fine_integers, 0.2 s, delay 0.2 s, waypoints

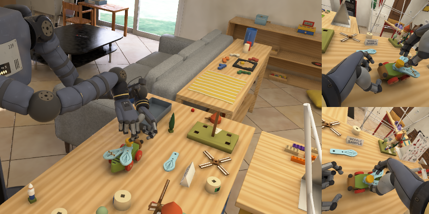R 555 104 120, -1 0 -100, 77 -63 -1, 40, tips 15 19 124, 24 75 126, 6 75 126, -10 40 66, -22 39 60. L 566 194 57, -9 -80 -60, -99 12 -1, 37, tips 15 -11 113, 15 -82 113, 6 -44 74, -10 -40 66, -21 -39 59. Camera 912 -781 781, -24 84 -49, 94 33 11
55496,10366,12019,-28341,-13439,135,4040,1496,1919,12388,2363,7465,12561,596,7453,12584,-1026,4034,6607,-2161,3947,5983,56605,19413,5704,15476,-17495,7818,3681,1487,-1131,11275,1546,-8220,11303,606,-4406,7407,-993,-3969,6618,-2109,-3932,5947

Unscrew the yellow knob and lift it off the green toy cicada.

55474,10435,12153,-28296,-13481,123,4056,1508,1892,12392,2366,7456,12491,594,7447,12588,-1036,4041,6646,-2142,3851,6043,56630,18394,4848,15529,-17503,7830,3655,1462,-1128,11265,1514,-8205,11326,587,-4369,7467,-1003,-3982,6607,-2085,-3928,5933
